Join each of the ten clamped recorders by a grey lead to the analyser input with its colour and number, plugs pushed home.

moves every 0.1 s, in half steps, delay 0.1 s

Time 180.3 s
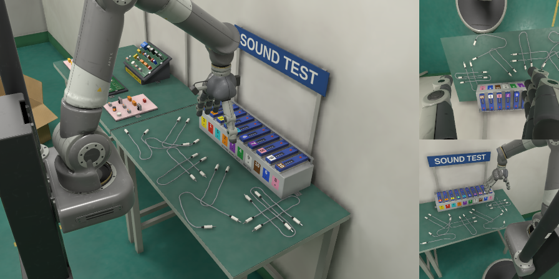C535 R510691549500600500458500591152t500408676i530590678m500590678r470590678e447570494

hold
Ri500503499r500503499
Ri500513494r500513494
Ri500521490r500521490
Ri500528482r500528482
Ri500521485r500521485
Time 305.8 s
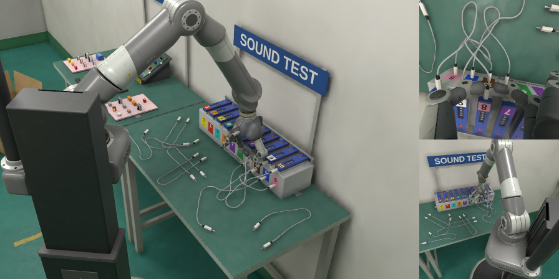C535 R541752583510599497437509577016t500479658i530622660m500518660r470625657e483605553

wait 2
R500498500
R494488497
R486472491
R468464483500508500500
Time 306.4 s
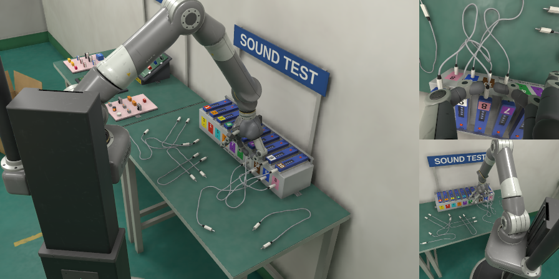C535 R540749583510599497437509577016t500479658i530622659m500518660r470625657e481602552

R443468477501520501500
R421482480500542503500e451460515
R411500493501566504500e449474536
R413510507504582504500e455486542
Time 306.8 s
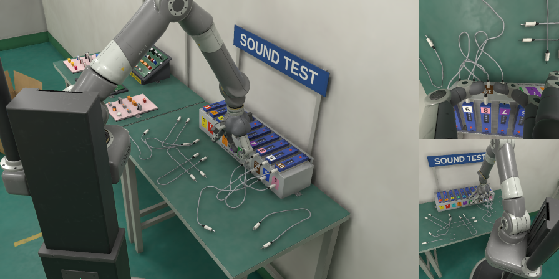C535 R524745579508600496464507593016t500479658i530622659m500518660r470625657e471594555

R422512516505588506500
R433518522504588504500
R438532525506590503500
R442540529507588502500
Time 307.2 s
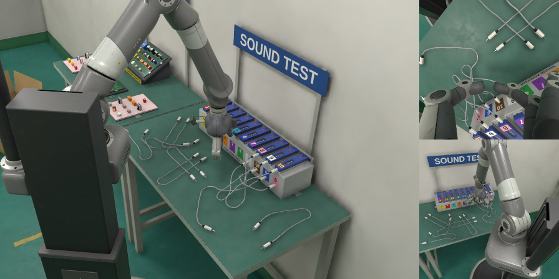C535 R509749584503600497531502595016t500479658i530622659m500518660r470625657e464594564

R445542529507588502500
R451544532506586500500
R462542538506582497500
R475540537506570497500
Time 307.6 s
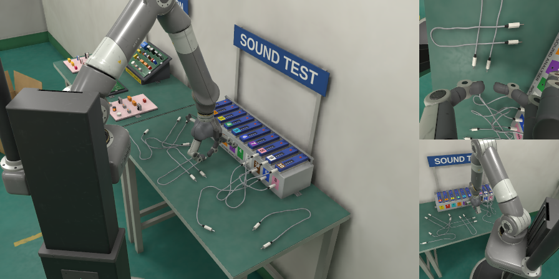C535 R498759591502600500583498555016t500479658i530622659m500518660r470625657e459600575

R482540530504556499500
R489538521503538497500
R495532513501518499500
R498522504
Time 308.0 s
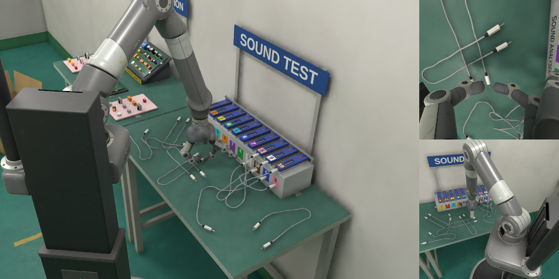C535 R496767597504600500596496527016t500479658i530622659m500518660r470625657e458606582

hold
R500500500501500499500
hold
R500500500500500500500
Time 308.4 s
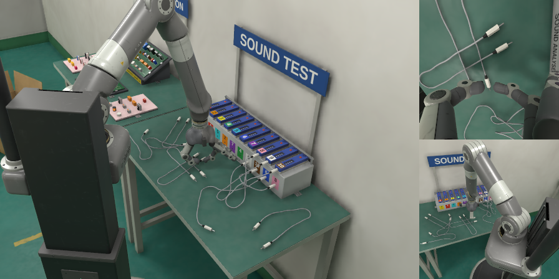C535 R495768597504600501596496526016t500479658i530622659m500518660r470625657e459607582

hold
hold
R496516498
R492536497
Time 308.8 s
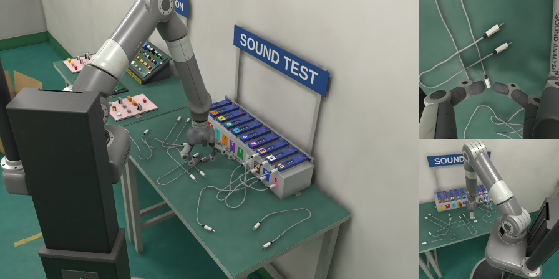C535 R495770596504600501596496526016t500479658i530622659m500518660r470625657e460608583

R492544497
R496540498
R496530498
R497520500
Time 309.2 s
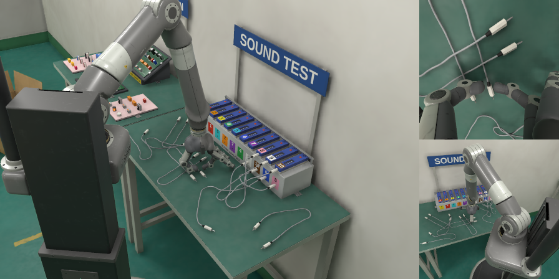C535 R494778596504600501596496526016t500479658i530622659m500518660r470625657e465615584

R500512500
hold
hold
Rt500504500i500502498m500496500
Rm500495500
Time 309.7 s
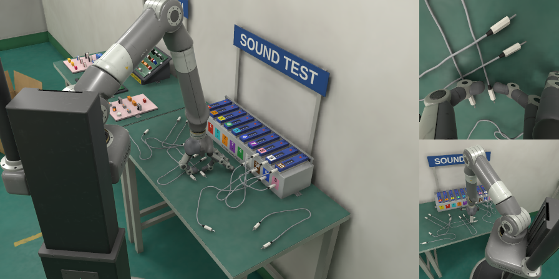C535 R494780596504600501596496526016t500479657i530622659m500518660r470625657e466616584

Rt500505500
Ri500503497m500495500
Rt500503500m500495500
R500500500t500503500m500501500
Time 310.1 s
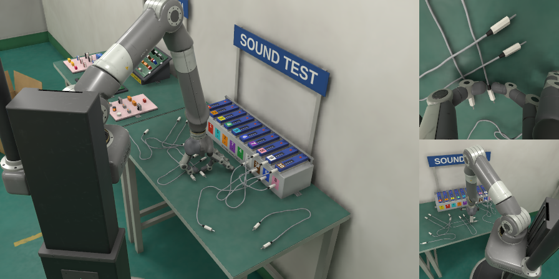C535 R494780596504600501596496526007t500483657i530621660m500513660r470625657e466616584

Rt500504500m500502500
Rt500504500
Rt500504500
Rt500504500
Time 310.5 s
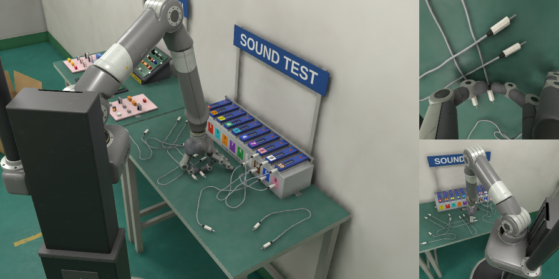C535 R494780596504600501596496526004t500486658i530621660m500514660r470625657e466616584

Rt500500499i500503497m500497499r500499501
Rt500501499i500499500m500494498r500495505
Ri500496503m500495498r500493506
R500496500m500497499r500492506
